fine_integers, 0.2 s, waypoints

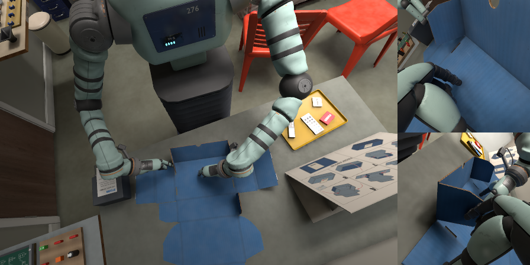R 351 -221 60, 1 7 -100, 14 99 7, 59, tips 13 -11 103, 13 85 105, 5 37 63. L 417 -36 10, 0 -1 -100, 13 99 -1, 64, tips 13 14 101, 13 -88 104, 5 -37 62. Base. Camera 555 -33 803, -38 -1 -93, 25 96 -11
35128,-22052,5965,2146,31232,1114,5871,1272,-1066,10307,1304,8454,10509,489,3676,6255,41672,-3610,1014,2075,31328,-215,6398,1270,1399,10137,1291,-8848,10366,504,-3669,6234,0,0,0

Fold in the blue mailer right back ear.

35196,-23928,5945,1994,31310,1055,5979,1262,-1078,10366,1315,8808,10446,590,3673,6260,41528,-3350,-496,2076,31366,-64,4829,1273,405,10331,1323,-7552,10718,505,-3676,6273,54,67,4
